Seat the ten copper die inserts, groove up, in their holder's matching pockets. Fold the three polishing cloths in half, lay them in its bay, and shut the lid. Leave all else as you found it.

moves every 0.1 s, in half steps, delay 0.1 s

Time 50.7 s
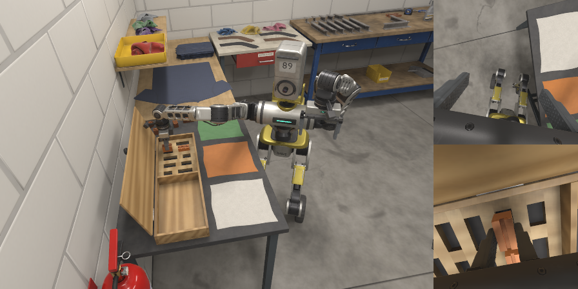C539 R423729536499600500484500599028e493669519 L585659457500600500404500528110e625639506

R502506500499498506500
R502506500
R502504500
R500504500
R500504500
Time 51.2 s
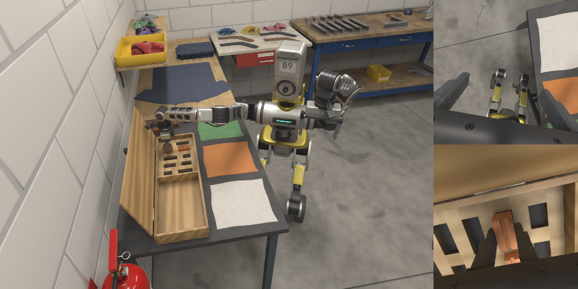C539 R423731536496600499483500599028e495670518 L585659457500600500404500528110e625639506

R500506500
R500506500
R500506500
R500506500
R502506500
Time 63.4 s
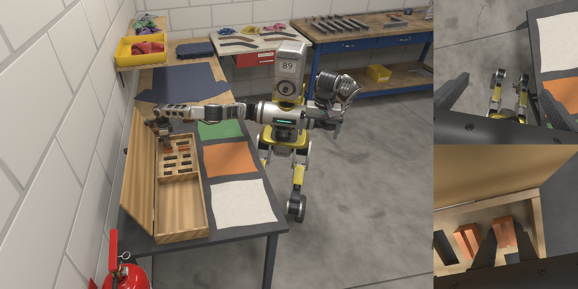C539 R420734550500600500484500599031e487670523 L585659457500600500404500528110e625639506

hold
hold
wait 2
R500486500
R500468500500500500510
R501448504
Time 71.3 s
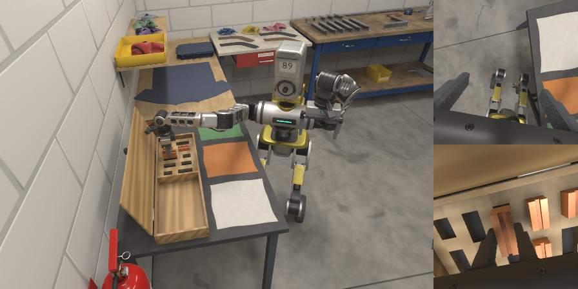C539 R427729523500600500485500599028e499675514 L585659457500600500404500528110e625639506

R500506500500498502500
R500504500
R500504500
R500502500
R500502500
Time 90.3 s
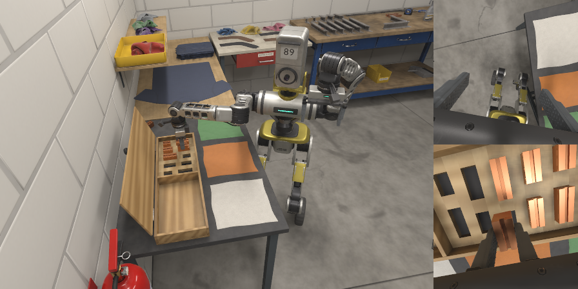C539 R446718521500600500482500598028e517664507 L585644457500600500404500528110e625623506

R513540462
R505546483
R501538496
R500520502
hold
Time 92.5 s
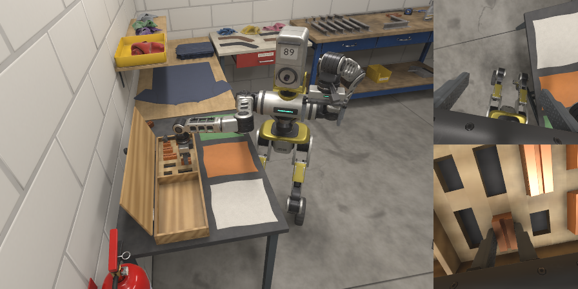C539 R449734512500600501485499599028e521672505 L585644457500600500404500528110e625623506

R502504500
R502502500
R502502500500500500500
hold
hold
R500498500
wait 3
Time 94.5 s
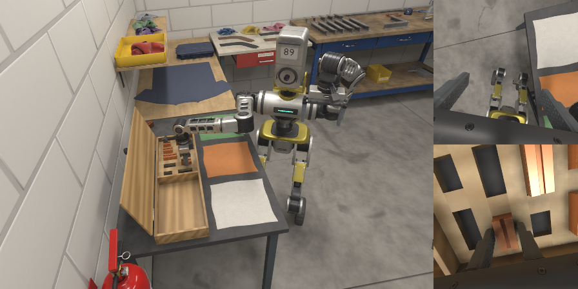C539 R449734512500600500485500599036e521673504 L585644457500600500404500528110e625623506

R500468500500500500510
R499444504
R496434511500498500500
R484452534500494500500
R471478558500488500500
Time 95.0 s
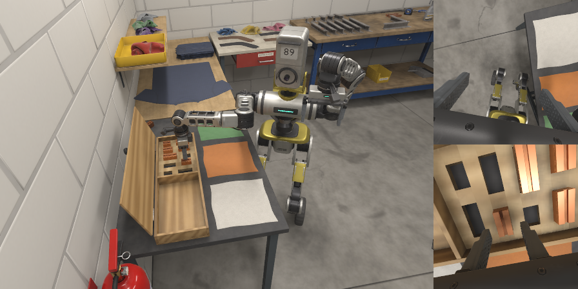C539 R449722514500600500484500599046e521668506 L585644457500600500404500528110e625623506

R464494573500484500500e453478514
R463498579500484500500
R463500579500484500500
R463500579500484500500
R461500578500484500500
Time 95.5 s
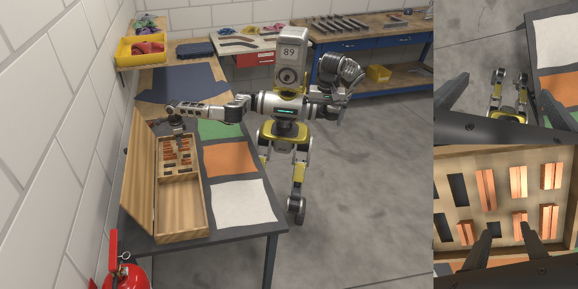C539 R439721534500600500470500595046e509663509 L585644457500600500404500528110e625624506

R461500578502484500500
R463500579502484500500
R463500579500486500500e442484536
R461498578500486500500
R463500579502484500500
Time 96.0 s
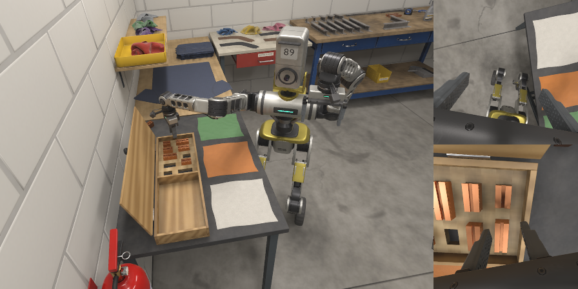C539 R429720555500600500456500590046e492659517 L585644457500600500404500528110e625624506

R463500579502484502500
R461500576500484502500
R452504570500484502500
R445508563498482502500
R438512558497482504500e445502565
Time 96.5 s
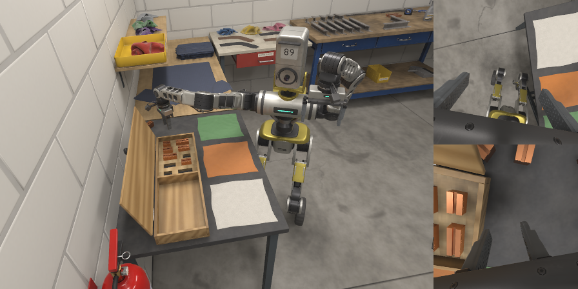C539 R418721576499600500443500582046e477658531 L585644457500600500404500528110e625624506

R435512555497482504500e448504570
R433514553497480506500
R433516553497480506500
R433514553497482506500
R433514553495482505500
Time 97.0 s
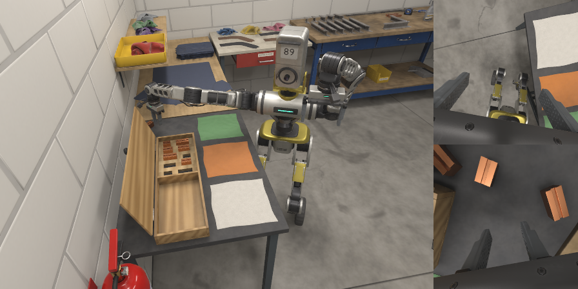C539 R400725591497600496429500570046e462661550 L585644457500600500404500528110e625623506

R433512553495482505500
R435514551497482506500
R448528541497486504500
R462544528497490504500
R479548514
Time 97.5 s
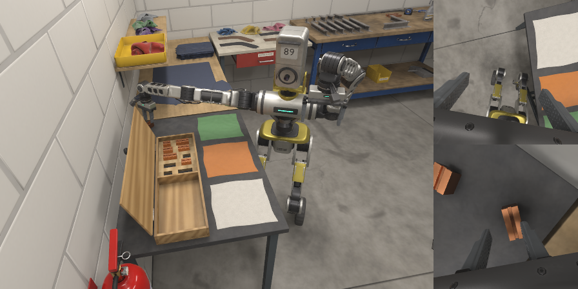C539 R384732604495600492418500558046e453675581 L585644457500600500404500528110e625623506

R493540505500498502500
R498524500
hold
hold
hold
R500500500
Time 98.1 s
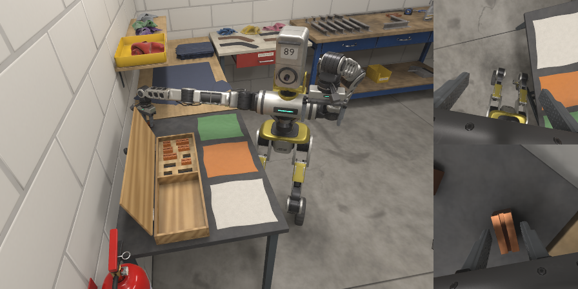C539 R383738605494599492418500557046e453678582 L585644457500600500404500528110e625623506

R500500500500500500460
R500500500500500500460
R500500500500500500462
hold
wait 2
R502482498
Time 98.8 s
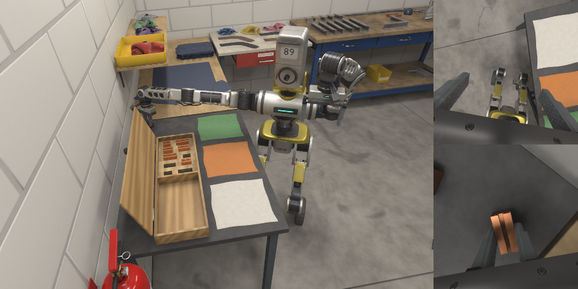C539 R383738605494599492418500557028e453678582 L585644457500600500404500528110e625623506

R505466497500502500500
R519458483500506500500e507456454
R537460474500512500500e512442423
R552460461500518500500e522438404
R563466455502522500500e529444400
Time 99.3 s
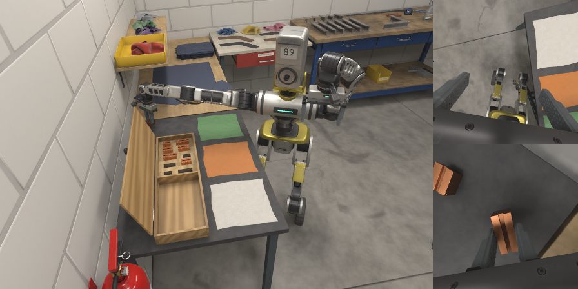C539 R388730601493599492422500562028e454670573 L585644457500600500404500528110e625623506

R568470452500522500500e538452403
R570470452500522498500e543460412
R570470452500524498500e548466419
R570470450500524500500e553468424
R568472450500524500500e554476429
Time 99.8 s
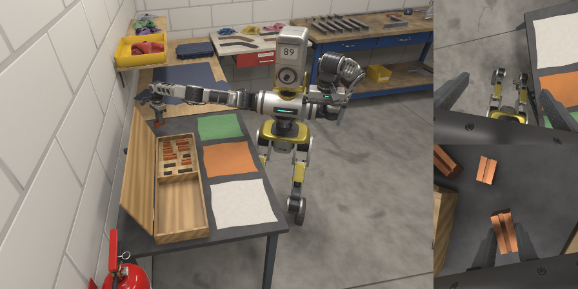C539 R406723588491599494437500578028e465658548 L585644457500600500404500528110e625623506

R565472449500524498500e557482433
R552480441500522498500e555492437
R536488427500516500500e551500443
R522494417500514500500e548508448
R514496413500514500500e548512452
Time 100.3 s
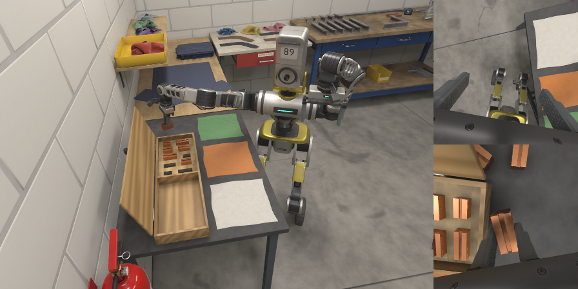C539 R420718571490599496453499588028e479654530 L585644457500600500404500528110e625623506

R512496413500514500500e545514457
R514498413500512500500e544514461
R514498413500512500500e543516465
R512496413498514500500e542514469
R512496413498514500500e540516473
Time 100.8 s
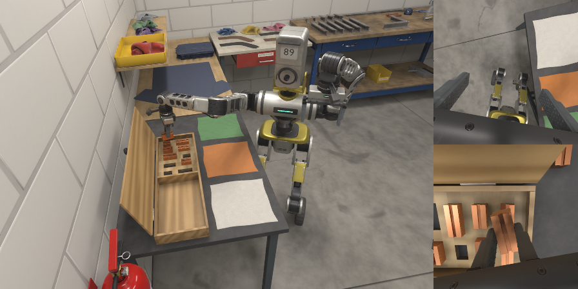C539 R423718547490599497464499593028e492658518 L585644457500600500404500528110e625624506

R514496413500514500500e539516475
R514498413500514500500e537514478
R514498413500512500500
R512498413500512502500
R512496413500514502500
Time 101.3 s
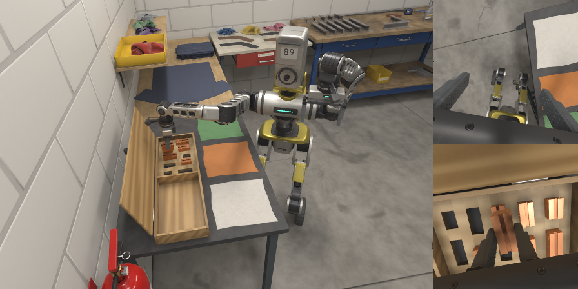C539 R426718524490599498477499597028e502663511 L585644457500600500404500529110e625623506

R512510427498512500500
R510530449498508500500
R505544472
R502542490500502500500e503520494
R500528500e500510498
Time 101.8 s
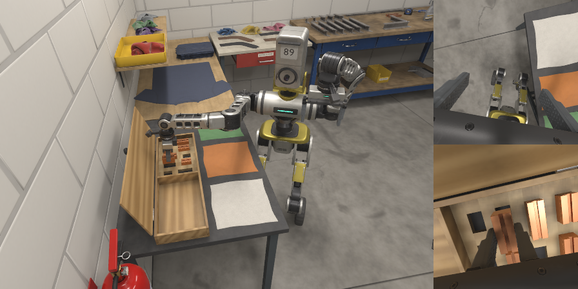C539 R429726509490599499484500599028e507670508 L585644457500600500404500528110e625623506

R500510502e498504500
Re502498500
hold
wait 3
R500494500
hold
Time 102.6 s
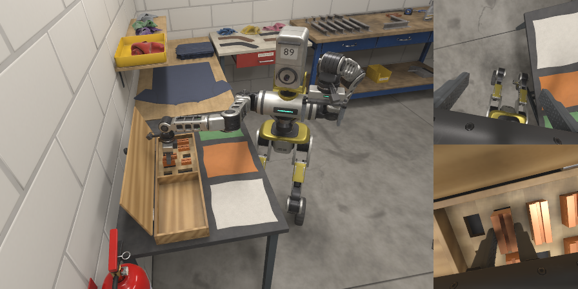C539 R428729509490599499485500599028e506671507 L585644457500600500404500528110e625623506

hold
hold
R500498500
R500502500
R500506500
R500506500
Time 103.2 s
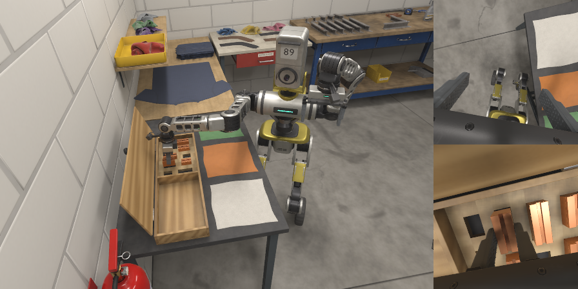C539 R428729509490599499485500599028e506671507 L585644457500600500404500528110e625623506

R500504500
R502504500
R502504500
R502504500
R500504500
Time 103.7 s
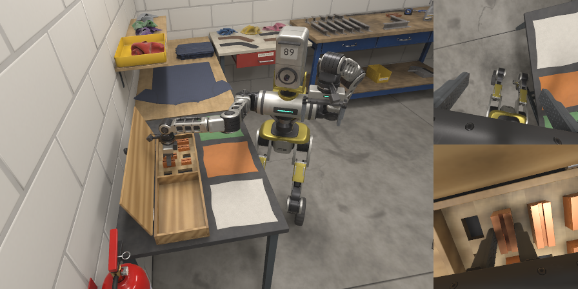C539 R428731509490599499485500599028e506673507 L585644457500600500404500528110e625623506

R500504500
R500506500
R502506500
R502506500
R500504500
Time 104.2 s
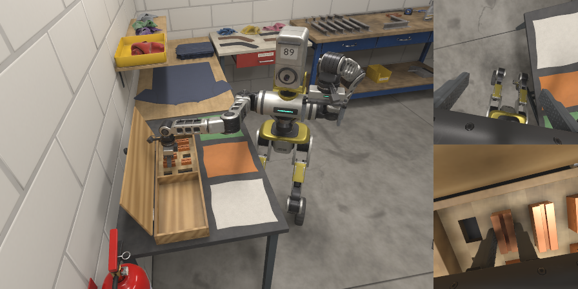C539 R428734509490599499485500599028e506674507 L585644457500600500404500528110e625623506

R500502500
hold
hold
R500498500
hold
hold
hold
R500496500
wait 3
R500500500500500500510
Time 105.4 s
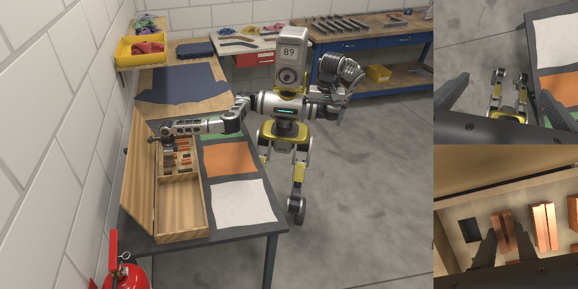C539 R428734509490599499485500599028e506674507 L585644457500600500404500528110e625623506

R500500500500500500508
hold
hold
hold
hold
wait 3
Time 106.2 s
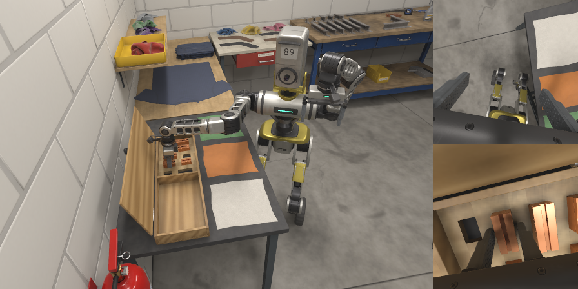C539 R428734509490599499485500599036e506674507 L585644457500600500404500528110e625623506

R500502500
hold
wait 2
R500484500
R500466500500500502510
R499444504
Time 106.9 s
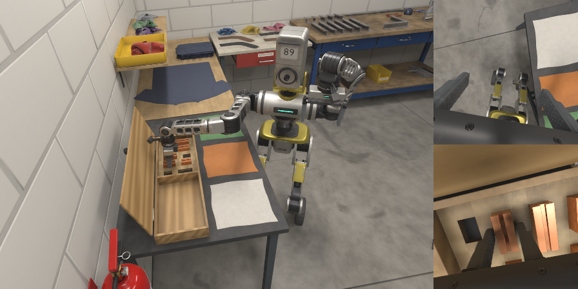C539 R428733509490599499485500599036e506674507 L585644457500600500404500528110e625623506

R499436514
R495452540499500496500
R489478567e475472516
R488494583497498495500
R490500588497498495500
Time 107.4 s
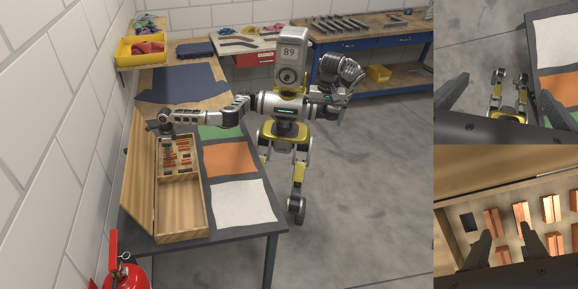C539 R427721517491600498485501599046e504667509 L585644457500600500404500528110e625624506

R488500587499500494500
R488500587499500494500
R488500587499500496500
R490500588499500496500e456482530
R488500587499500496500
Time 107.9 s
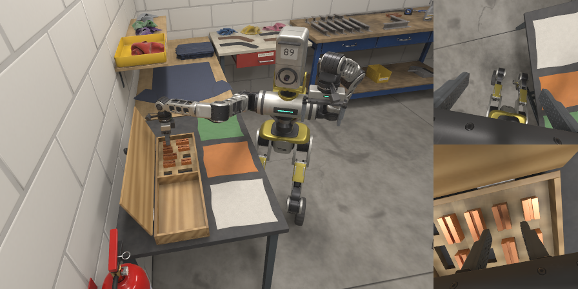C539 R424721543496600495484504599046e491662517 L585644457500600500404500528110e625624506

R488500587499500496500
R488500587499500496500
R486500585499498496500
R471504578497498495500
R456510569496500497500
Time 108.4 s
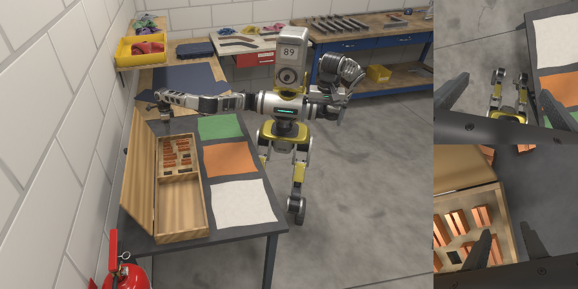C539 R421721564500600494483506598046e480660526 L585644457500600500404500528110e625623506

R444514561494500499500e440504570
R435516551494500499500e443508575
R430516528496500499500
R424518502
R422518481
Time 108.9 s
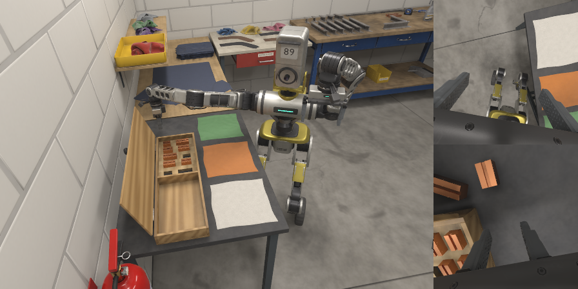C539 R406724579502599489483511598046e464662545 L585644457500600500404500529110e625623506

R422520471500500502500
R436532470
R457546471
R475548479
R492542486
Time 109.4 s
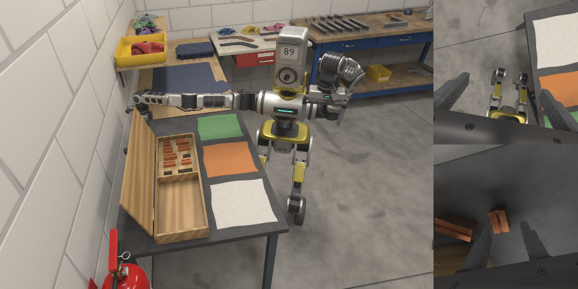C539 R388733573502599489483511598046e456675559 L585644457500600500404500528110e625623506

R499524494
hold
hold
R500500500
R500500500500500500460
R500500500500500500460
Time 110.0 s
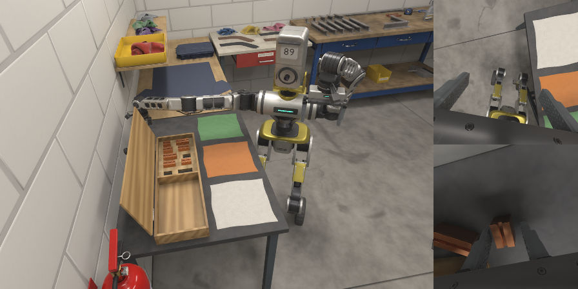C539 R387738572502599489483512598046e456677558 L585644457500600500404500528110e625623506

R500500500500500500462
hold
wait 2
R501486506
R506470513
R525456519e514460482
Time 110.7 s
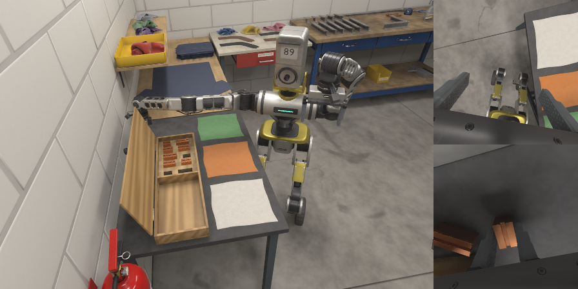C539 R387737572502599489483511598028e456676558 L585644457500600500404500528110e625623506

R548448525
R564448528
R570454527
R572462518
R575468504502500500500
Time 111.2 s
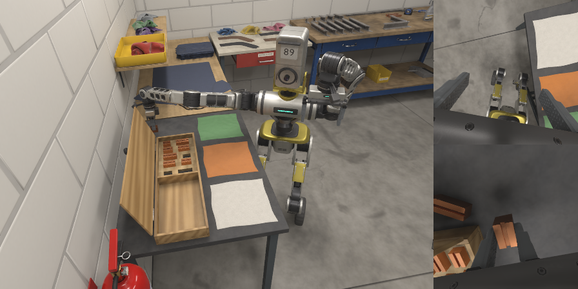C539 R400725579501599488483512598028e462665549 L585644457500600500404500528110e625624506

R576474486506500499500e548472438
R577480472508500500500e558478431
R574484461508500500500e562486430
R569486456508500501500e565494433
R559492444506500501500e564500439
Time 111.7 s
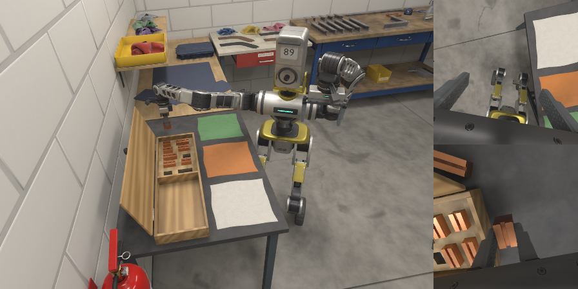C539 R420719574501600493483507598028e475658532 L585644457500600500404500528110e625623506

R548496430504500499500e563506445
R541498422e565508449
R539500422502500498500e565508455
R539498422502502500500
R539498424502502500500
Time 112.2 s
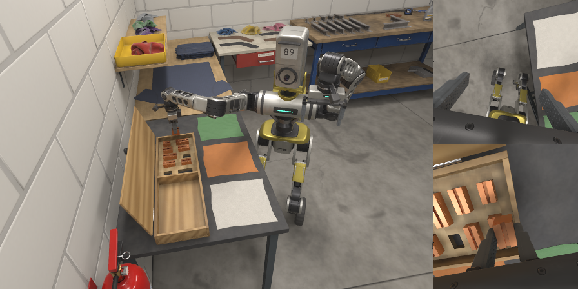C539 R433718556501600497483503599028e493659517 L585644457500600500404500528110e625623506

R539498424502500500500
R539498422502500500500
R539498422502500500500
R536502427502500500500
R529522444
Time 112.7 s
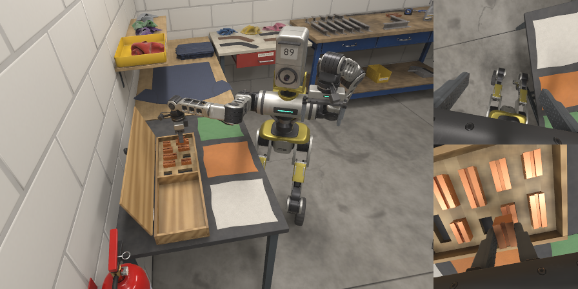C539 R444718535500600499484501599028e511664508 L585644457500600500404500528110e625624506

R519540463
R509546483e514520492
R503538496e501514496
R500522500e498508498
R500506500502500500500e500502500
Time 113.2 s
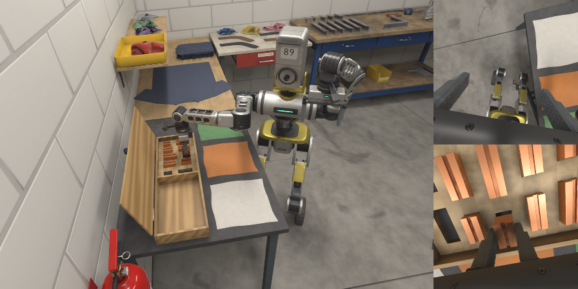C539 R448727526500600500484500599028e518669506 L585644457500600500404500529110e625623506

hold
R500496500500500500500
hold
R500500500
R500502498
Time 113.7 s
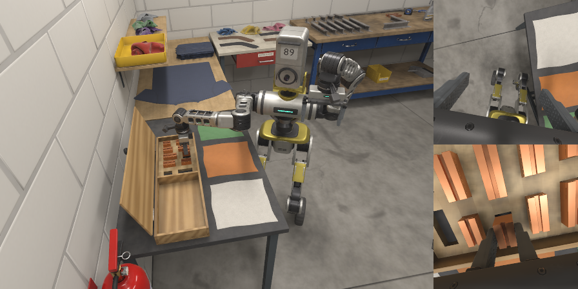C539 R448729526500600500484499599028e518670505 L585644457500600500404500528110e625624506

R500504500
R500504500498500500500
R500504500
R500504500
R500506500
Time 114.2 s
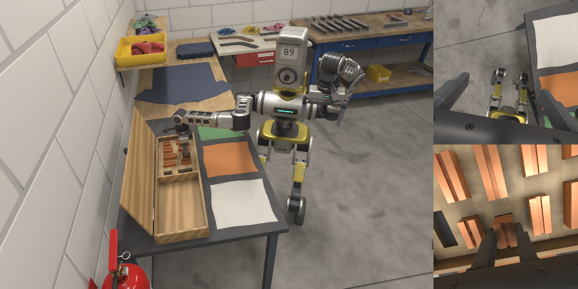C539 R448730526500600499484501599028e517670505 L585644457500600500404500528110e625624506

R500506500
R500506500
R500506500
R500506500
R500506500
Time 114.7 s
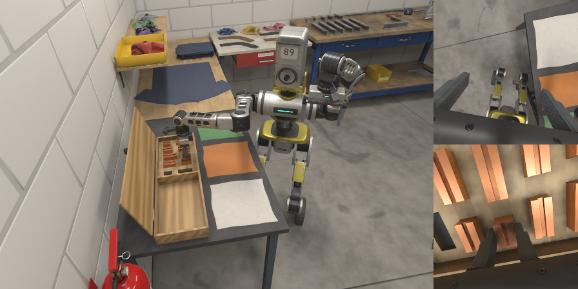C539 R448732526500600500484500599028e517672505 L585644457500600500404500528110e625624506

R500506500
R502506500
hold
hold
R500498500
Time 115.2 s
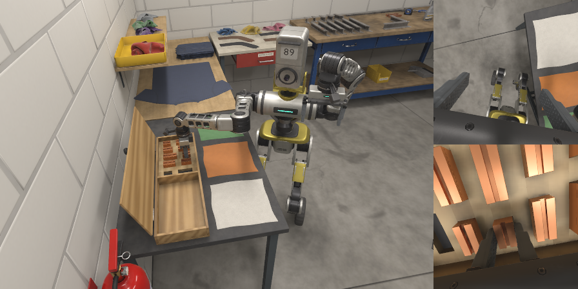C539 R448734526500600499484500599028e517672505 L585644457500600500404500528110e625624506

hold
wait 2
R500500500500500500510
R500500500500500500508
hold
hold
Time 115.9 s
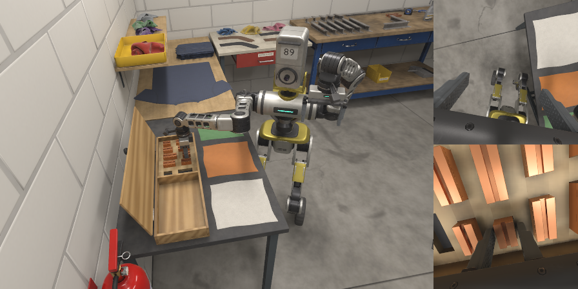C539 R448734526500600500484500599036e517672505 L585644457500600500404500528110e625624506

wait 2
R500484500
R500464500500500500518
R500438500500496500500
R500420500500492500500
R500412500502486500500
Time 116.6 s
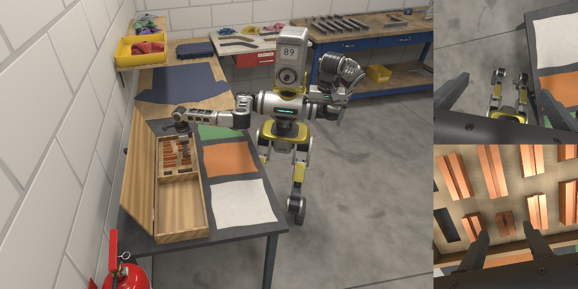C539 R448724526500600500483500598054e517669506 L585644457500600500404500528110e625624506

R500416500502480500500e503454515
R500432500500480500500
R500452500500486500500
R500476500
R500492500
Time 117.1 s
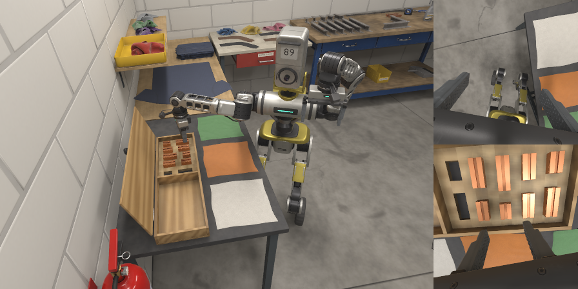C539 R448706526500600500469500595054e518659509 L585644457500600500404500528110e625624506

hold
hold
B500500504
B500500517
B500500535
R503500496500498500500 L504500499 B500500551
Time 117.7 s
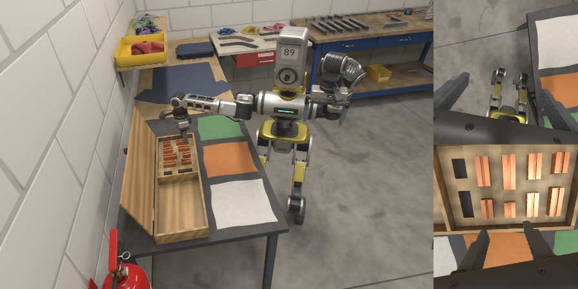C539 R450706522500600500466500594054e520658508 L589644457500600500403500525110e626624507

B500500561
B500500564
B500500561
B500500552
B500500538
